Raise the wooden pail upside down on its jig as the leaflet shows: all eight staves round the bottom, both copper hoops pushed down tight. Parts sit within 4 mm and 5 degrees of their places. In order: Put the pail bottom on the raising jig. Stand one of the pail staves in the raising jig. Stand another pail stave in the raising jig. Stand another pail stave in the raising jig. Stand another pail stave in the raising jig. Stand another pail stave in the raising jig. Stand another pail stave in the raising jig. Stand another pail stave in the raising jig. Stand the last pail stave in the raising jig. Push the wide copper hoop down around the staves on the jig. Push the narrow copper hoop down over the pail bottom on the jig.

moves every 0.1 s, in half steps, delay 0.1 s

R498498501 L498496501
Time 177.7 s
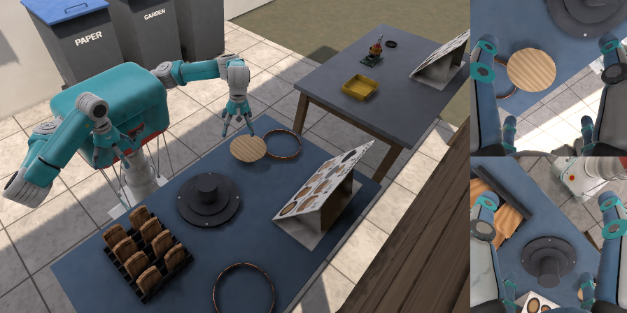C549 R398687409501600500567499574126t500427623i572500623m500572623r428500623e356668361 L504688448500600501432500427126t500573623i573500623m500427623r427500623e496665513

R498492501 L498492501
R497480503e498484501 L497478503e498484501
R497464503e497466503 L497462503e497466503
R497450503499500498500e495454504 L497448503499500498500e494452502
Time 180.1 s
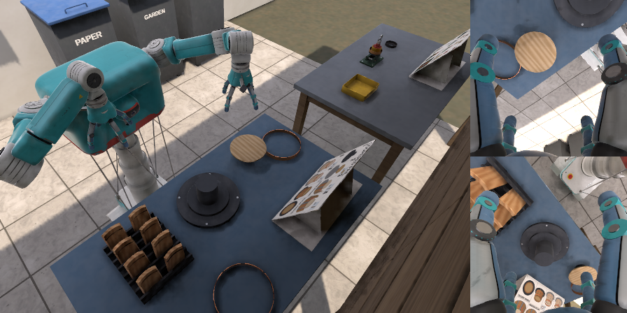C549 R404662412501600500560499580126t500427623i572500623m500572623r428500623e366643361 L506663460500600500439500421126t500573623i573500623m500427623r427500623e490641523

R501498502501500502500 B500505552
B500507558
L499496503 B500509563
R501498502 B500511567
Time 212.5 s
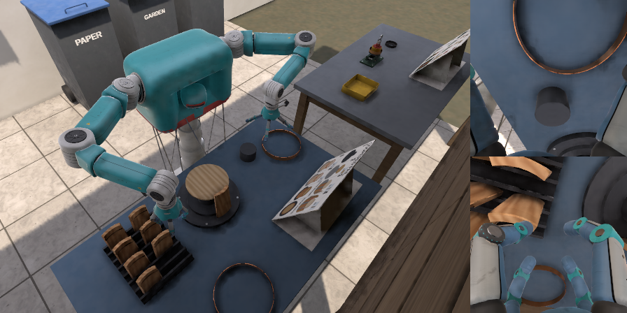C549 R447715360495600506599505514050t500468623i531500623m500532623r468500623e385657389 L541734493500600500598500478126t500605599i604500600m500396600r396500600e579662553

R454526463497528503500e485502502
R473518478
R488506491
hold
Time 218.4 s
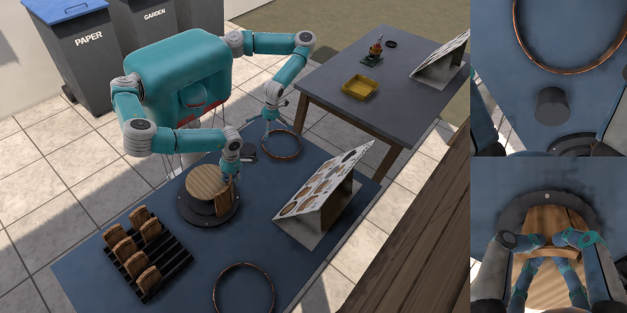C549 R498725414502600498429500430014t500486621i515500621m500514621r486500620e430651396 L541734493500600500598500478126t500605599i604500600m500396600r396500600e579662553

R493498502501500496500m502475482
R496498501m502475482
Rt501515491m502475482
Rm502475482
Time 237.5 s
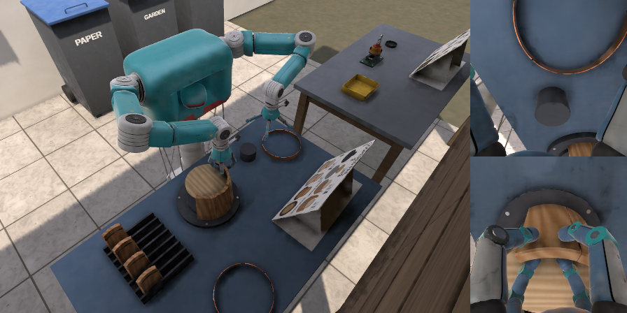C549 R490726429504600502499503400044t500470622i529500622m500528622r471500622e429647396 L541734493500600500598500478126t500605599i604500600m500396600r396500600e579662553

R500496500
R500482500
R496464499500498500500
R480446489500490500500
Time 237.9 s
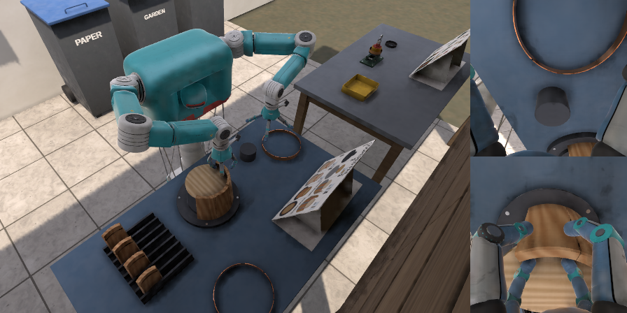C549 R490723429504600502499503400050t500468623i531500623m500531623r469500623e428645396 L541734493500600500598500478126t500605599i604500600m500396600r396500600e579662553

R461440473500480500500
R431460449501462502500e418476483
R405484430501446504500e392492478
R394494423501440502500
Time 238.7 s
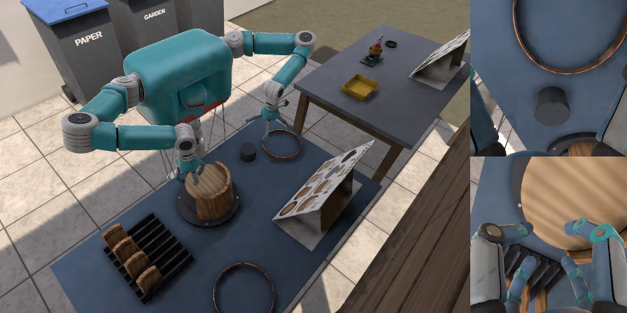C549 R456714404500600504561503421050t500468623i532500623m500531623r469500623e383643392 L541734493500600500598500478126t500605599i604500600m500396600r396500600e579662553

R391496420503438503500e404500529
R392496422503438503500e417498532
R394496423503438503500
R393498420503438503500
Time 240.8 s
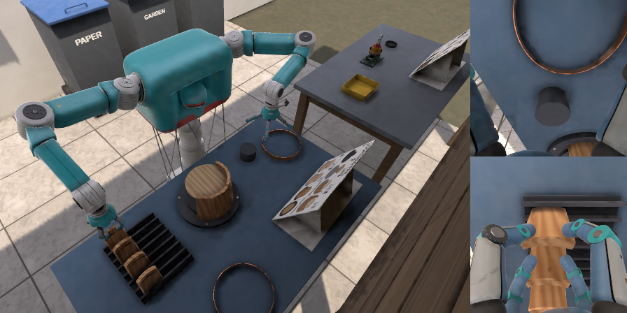C549 R397723359495600506600505501035t500476623i525500623m500525623r475500623e353647405 L541734493500600500598500478126t500605599i604500600m500396600r396500600e579662553

R499516502t500510496i485500494m500486495r514500495
Rt500501500i498500500m500497500r503500500
Rt500509497i487500495m500487495r512500495
Rt500514493i479500488m500480488r519500489
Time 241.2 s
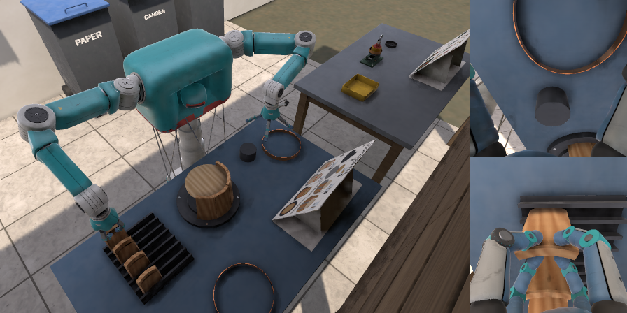C549 R398727360495600506600505500021t500483622i516500622m500517622r484500621e354647405 L541734493500600500598500478126t500605599i604500600m500396600r396500600e579662553

Rt500520488i472500480m500472481r527500482
Rm500476483r524500484
Ri473500481
Rt500516490
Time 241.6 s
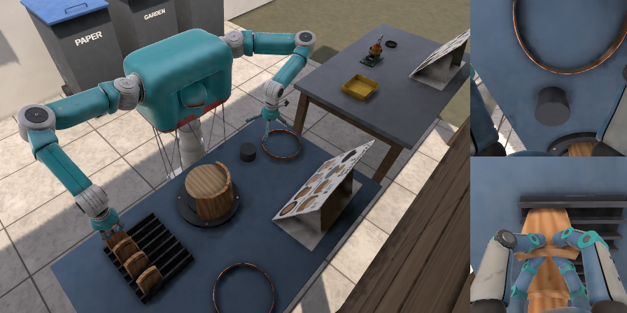C549 R398727360495600506600505500015t500486620i515500621m500514620r486500620e354647405 L541734493500600500598500478126t500605599i604500600m500396600r396500600e579662553

R498492499m500476484
R499478502i473500480
R501462504
R507436512499502502500
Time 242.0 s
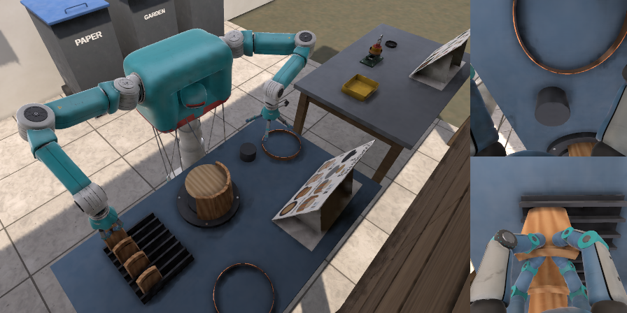C549 R398723360495600506600505500015t500486620i515500621m500514620r486500620e353646405 L541734493500600500598500478126t500605599i604500600m500396600r396500600e579662553

R519414522499506502500
R538404543500510500500
R556404562500514500500
R564404571500516500500
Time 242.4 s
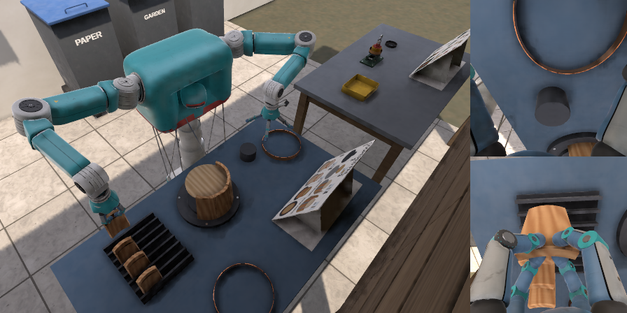C549 R405704369494600506600506494015t500486620i515500621m500514620r486500620e351643408 L541734493500600500598500478126t500605599i604500600m500396600r396500600e579662553

R568408573500516500500
R572418579500518500500e523480490
R577430586500520500500e533478484
R583452592500522500500e543478478
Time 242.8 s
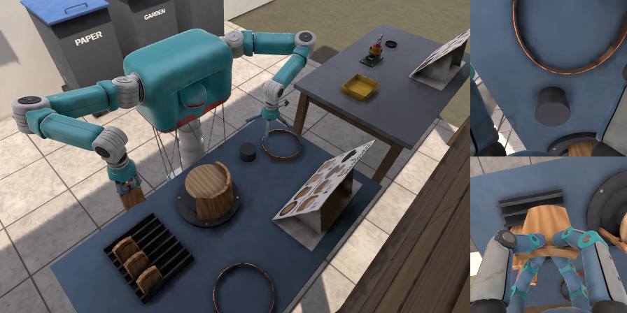C549 R421687386495600506598506480015t500486620i515500621m500514620r486500620e356639406 L541734493500600500598500478126t500605599i604500600m500396600r396500600e579662553

R586476597501526498500e557480473
R588488599501526498500e565480472
R589494602501526498500e580476471
R590498600500526500500e594474473
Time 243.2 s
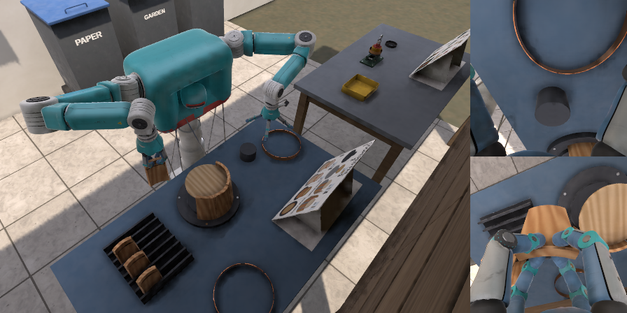C549 R439684407496600507593506463015t500486620i515500621m500514620r486500620e370634400 L541734493500600500598500478126t500605599i604500600m500396600r396500600e579662553

R591498602501528498500e603472479
R591498602501528498500e611470488
R589498602501526498500e616470497
R589500602501526498500e622468509
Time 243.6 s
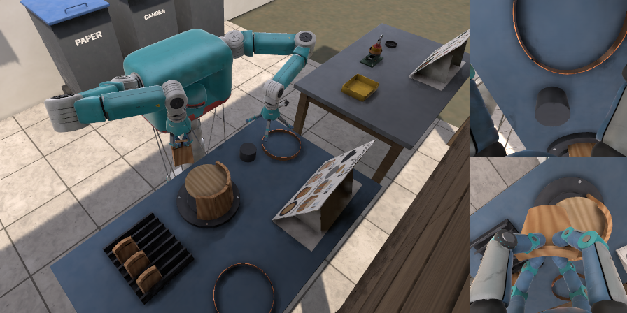C549 R459684429497600507584506445015t500486620i515500621m500514620r486500620e394627397 L541734493500600500598500478126t500605599i604500600m500396600r396500600e579662553

R586508597501526498500
R568542572501522498500i472500479m501477484
R547582543501516498500
R522608510502510499500
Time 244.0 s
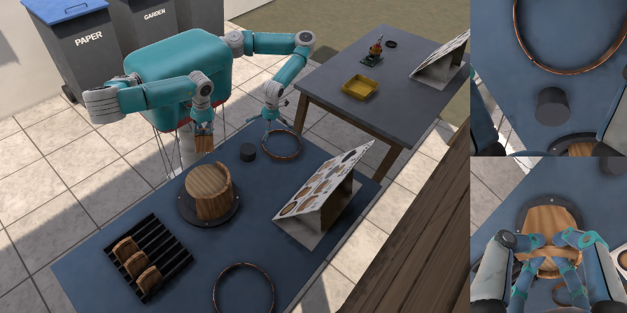C549 R474693445499600508574506433015t500486620i515500621m500514620r486500620e417627400 L541734493500600500598500478126t500605599i604500600m500396600r396500600e579662553

R507614489501506498500e531552483
R499604481496502499500e521546485
R496582482494500498500e517538490
R496558484494500498500
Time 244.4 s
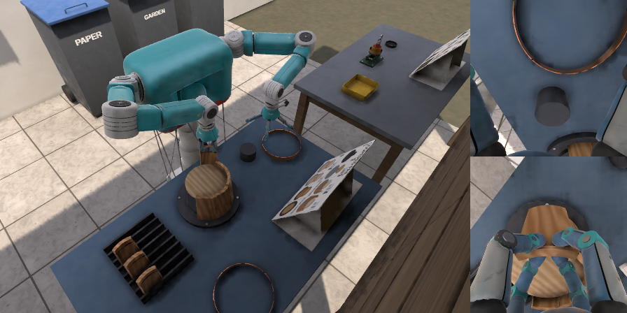C549 R475716442499600506572505431015t500486620i515500621m500514620r486500620e423637397 L541734493500600500598500478126t500605599i604500600m500396600r396500600e579662553

R497538489
R499518496498500499500m501477484
Rm501477484
R500496500498500499500m501477484
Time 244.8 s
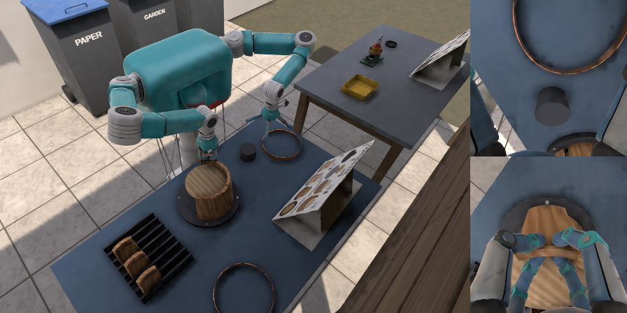C549 R475721440500600505572503430015t500486620i515500621m500514620r486500620e424640396 L541734493500600500598500478126t500605599i604500600m500396600r396500600e579662553

Rm501477484
R498498499m502477484
R497506495496504499500m502477484
R494514490492506498500m502477484
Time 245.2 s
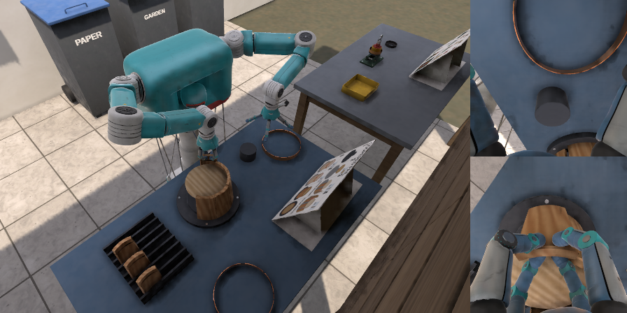C549 R475722439500600503571502430015t500486620i515500621m500514620r486500620e424640396 L541734493500600500598500478126t500605599i604500600m500396600r396500600e579662553

R496514491494504498500m502477484
R498510493m502477484
R497504495m502477484
R499502496m502477484
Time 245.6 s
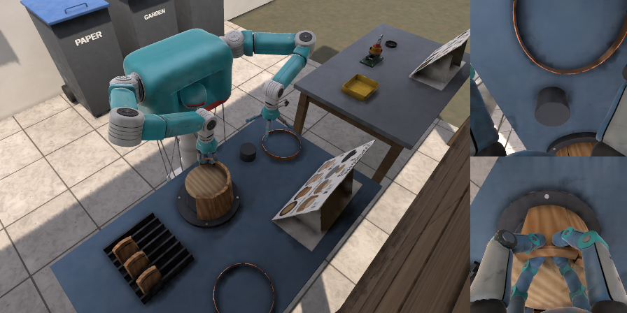C549 R475725437501600500570500428015t500486620i515500621m500514620r486500620e424641396 L541734493500600500598500478126t500605599i604500600m500396600r396500600e579662553

R499500496502500501500i471500478m502477484
R500500494504500499500m502477484
R498500493506500500500i472500479m502477484
R498500493m502477484
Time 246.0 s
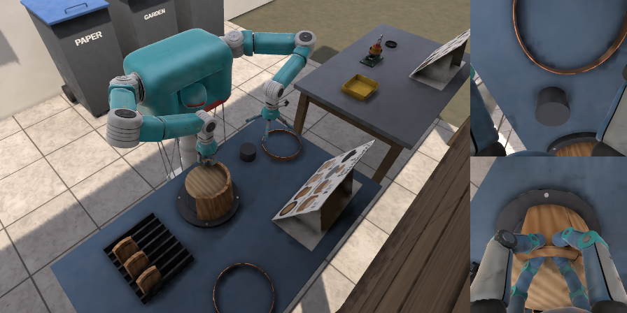C549 R475725436501600503570502428014t500486620i515500621m500514620r486500620e422642395 L541734493500600500598500478126t500605599i604500600m500396600r396500600e579662553

R499500498502500501500m502477484
Rm502477484
Rm502477484
Rm502477484
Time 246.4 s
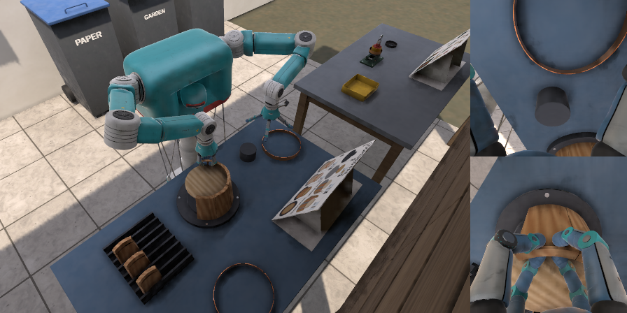C549 R475725436501600504570503428014t500486620i515500621m500514620r486500620e421642394 L541734493500600500598500478126t500605599i604500600m500396600r396500600e579662553

Rt500512493i478500485m502482489r518500489
Rt500504498i492500496m501493497r507500497
Rt500499500i501500500m500501500r499500500
Rt500498500i502500500m500502500r498500500
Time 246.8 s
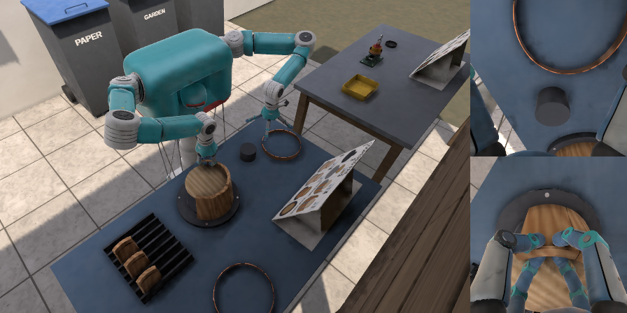C549 R475725436501600504570503428016t500485621i516500621m500514620r485500620e421642394 L541734493500600500598500478126t500605599i604500600m500396600r396500600e579662553

Rt500497500i503500500m500504500r497500500
Rt500496500i504500500m500504500r496500500
Rt500487502i514500502m500514502r486500502
Rt500486502i514500502m500516502r484500502
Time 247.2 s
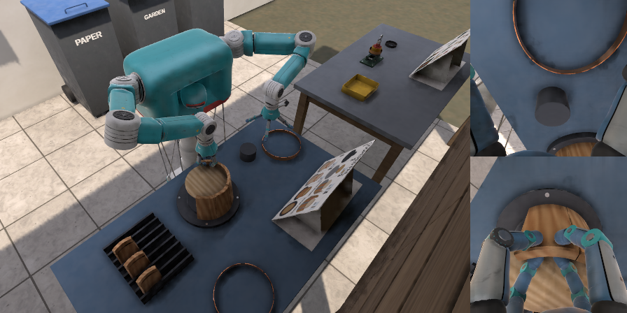C549 R475725436501600504570503428027t500479621i521500621m500520621r480500621e421642395 L541734493500600500598500478126t500605599i604500600m500396600r396500600e579662553

Rt500489502i511500502m500512502r488500502
hold
R500494500r498500501
R499478502
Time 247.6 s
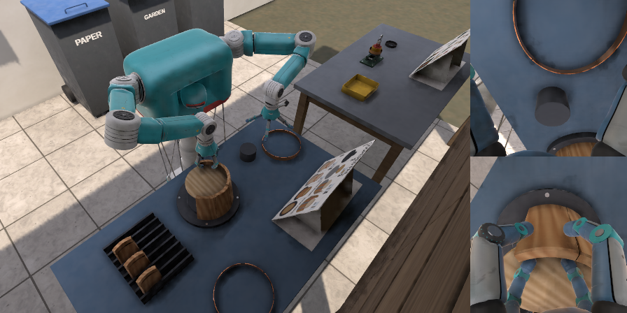C549 R475725436501600504570503428049t500469623i531500623m500531623r469500623e421642395 L541734493500600500598500478126t500605599i604500600m500396600r396500600e579662553

R497460497
R483448479500494500500
R466444456502486501500
R441462425501476502500e404486489
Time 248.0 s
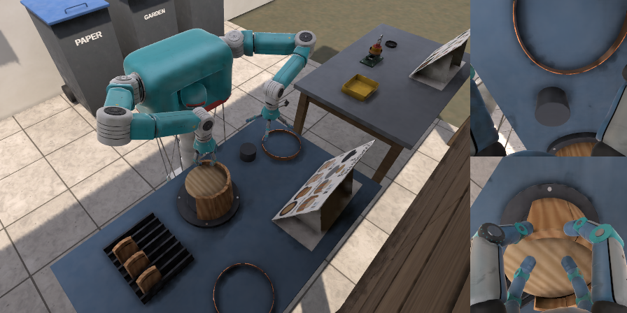C549 R471715431501600505573503432049t500468623i531500623m500531623r468500623e412638394 L541734493500600500598500478126t500605599i604500600m500396600r396500600e579662553

R423486399501468502500e387500491
R415496389501466502500
R414498387501466502500
R415498389501466502500
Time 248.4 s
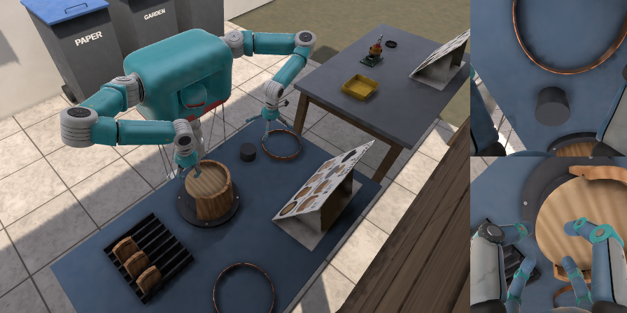C549 R454714407499600505587504451049t500468623i531500623m500531623r468500623e387639393 L541734493500600500598500478126t500605599i604500600m500396600r396500600e579662553

R415498389501464502500
R415498389501464502500
R415498389501464502500e444506518
R415496389501464502500e457504516
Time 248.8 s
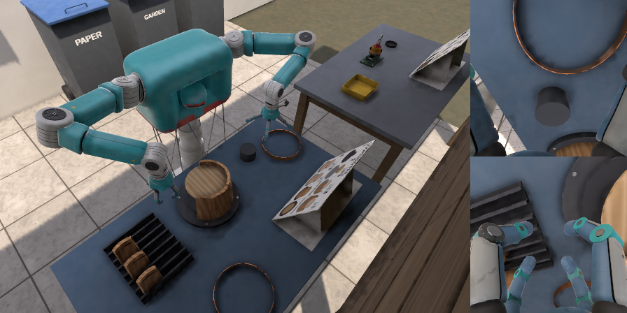C549 R436714383496600506597505476049t500468623i531500623m500531623r468500623e371642397 L541734493500600500598500478126t500605599i604500600m500396600r396500600e579662553

R417496389501466502500e468510510
R420502394501468502500e482510506
R424508402500472500500e491508502
R437516417500484500500e501510496
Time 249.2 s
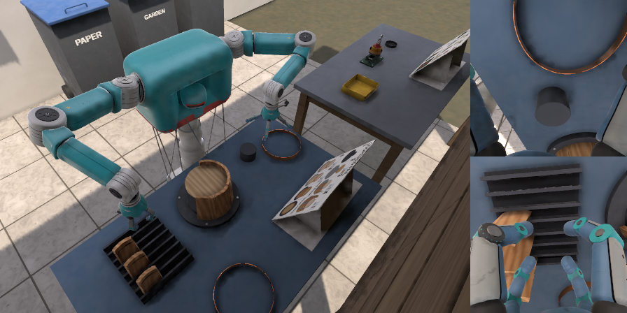C549 R419715360495600506600506498049t500468623i531500623m500531623r468500623e366644398 L541734493500600500598500478126t500605599i604500600m500396600r396500600e579662553

R447522432499492502500e508514492
R463520451e508516492
R475514469
R488506484
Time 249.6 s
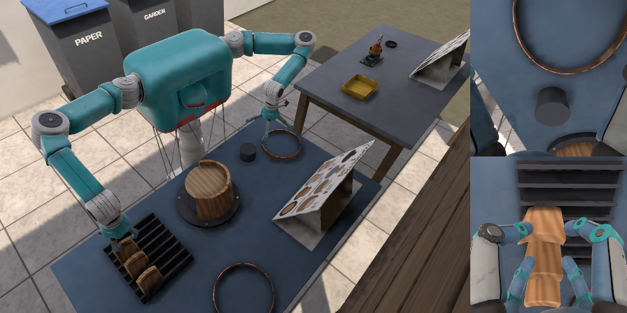C549 R410719348494600506600506502049t500468623i531500623m500531623r468500623e367647397 L541734493500600500598500478126t500605599i604500600m500396600r396500600e579662553

hold
hold
R499496502
R499500502t500504500i496500500m500497500r504500500
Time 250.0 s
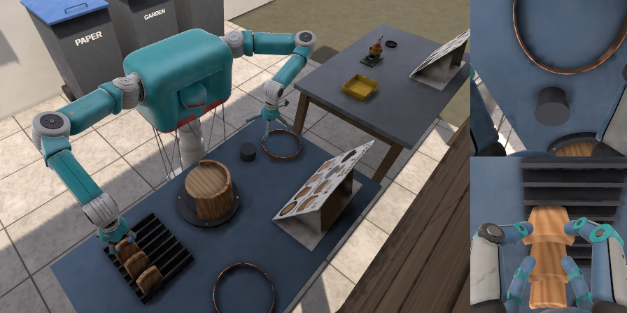C549 R410720347494600506600506502049t500468623i531500623m500531623r468500623e368647396 L541734493500600500598500478126t500605599i604500600m500396600r396500600e579662553

R499512502501502498500t500512500i488500500m500489500r512500500
R499526502501504498500i488500500
R499530502i494500500m500489500r510500500
R499528502t500505500i494500500m500495500
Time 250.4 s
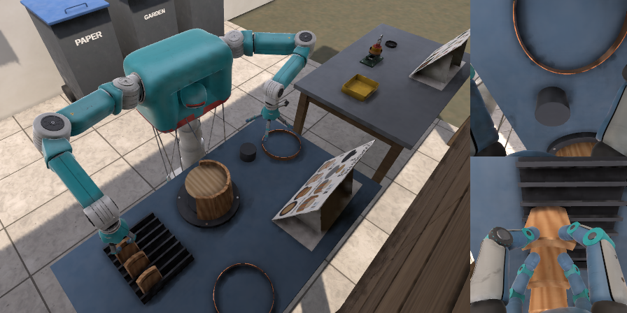C549 R410725347495600506600505500029t500479623i521500623m500522623r479500623e368649396 L541734493500600500598500478126t500605599i604500600m500396600r396500600e579662553

R499516502t500501499i497500499m500499499r501500499
Rt500507497i489500495m500492496r509500496
Rt500501500i498500499m500499500r501500500
Rt500505499i493500497m500493498r507500498
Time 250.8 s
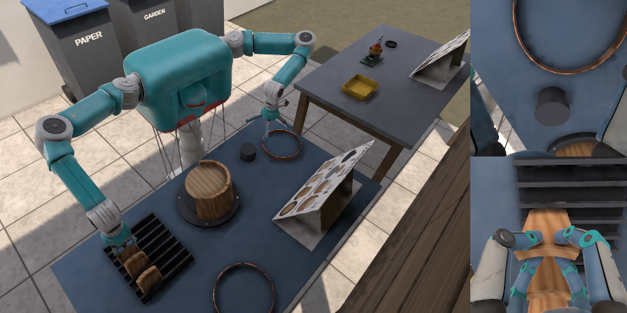C549 R410727347495600506600505500020t500484622i516500621m500517621r484500622e369650395 L541734493500600500598500478126t500605599i604500600m500396600r396500600e579662553

Rt500510495i484500492m500485492r515500492
R498496499t500518489i473500483m500474483r526500483
Rt500520487i471500479m500473481r528500480
Rm500474483
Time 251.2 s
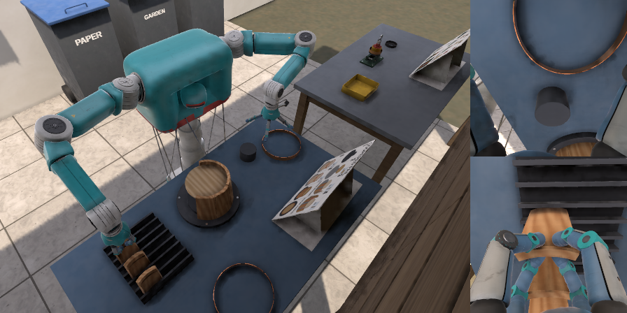C549 R410727347495600506600505500015t500486621i515500621m500514620r486500621e369650395 L541734493500600500598500478126t500605599i604500600m500396600r396500600e579662553

R499492502i471500479
R499480502
R499466504
R501446513
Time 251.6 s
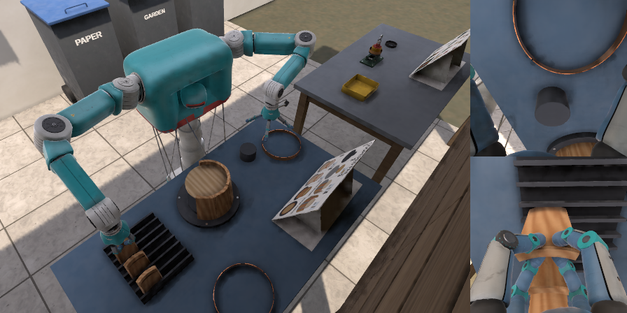C549 R410723348495600506600505500014t500486621i515500621m500514621r486500621e368648396 L541734493500600500598500478126t500605599i604500600m500396600r396500600e579662553

R506434531499500502500
R520452565
R532480597
R537496611500500500500
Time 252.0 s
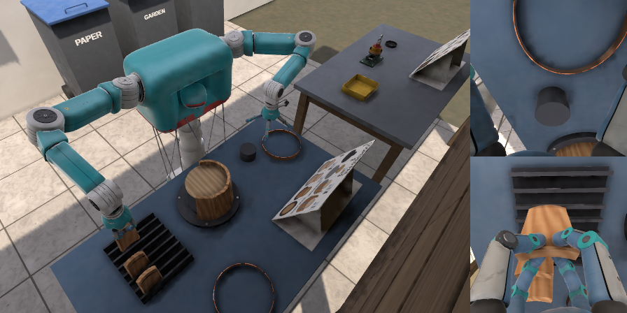C549 R414714361494600505600506500014t500486621i515500621m500514621r486500621e362644400 L541734493500600500598500478126t500605599i604500600m500396600r396500600e579662553

R539500613e484486514
R540500616
R540498616
R538498615
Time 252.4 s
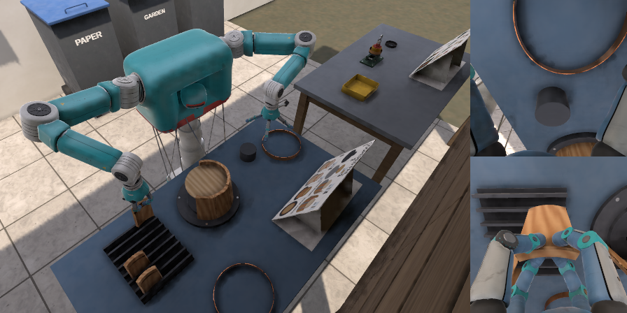C549 R423715385493600505600507500014t500486621i515500621m500514621r486500621e360642402 L541734493500600500598500478126t500605599i604500600m500396600r396500600e579662553

R539500613502498499500
R544500609501498498500
R550502602
R555506591501500498500t500518489m501475482e570490471
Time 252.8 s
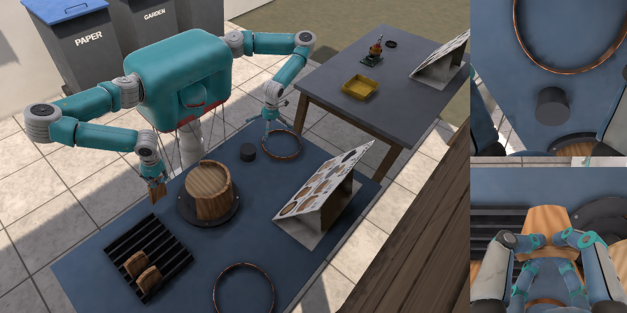C549 R432716409494600505600506501014t500486621i515500621m500514621r486500621e367642398 L541734493500600500598500478126t500605599i604500600m500396600r396500600e579662553

R560510580501500498500
R565510569499500498500
R565512558497500497500m501475482r527499481
R565512552m501475482r527499481
